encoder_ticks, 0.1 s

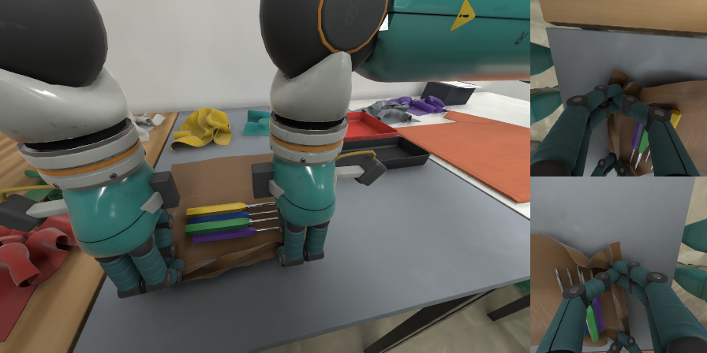R joints 65 41 -70 120 -114 92 90, 325 -81 19, -1 0 -100, -100 2 1, 0, tips 0 -8 145, 12 2 147, -12 3 146. L joints 86 44 -93 118 -105 71 95, 330 75 19, -1 0 -100, 100 0 -1, 0, tips 0 1 143, 12 -5 146, -12 0 143. Torso joints 480. Base. Head -12 38. Camera 193 -18 247, 77 -17 -61, -21 -98 0
2786,2520,1255,3411,751,3090,3067,0,0,-8,145,12,2,147,-12,3,146,3024,2545,996,3396,856,2858,3128,0,0,1,143,12,-5,146,-12,0,143,480,0,0,2048,1911,2479

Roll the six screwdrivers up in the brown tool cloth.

2795,2524,1265,3416,766,3100,3069,0,0,15,133,12,-16,137,-12,-13,137,3032,2551,1004,3402,869,2865,3126,0,0,-16,132,12,12,137,-12,9,138,480,0,0,2048,1910,2479
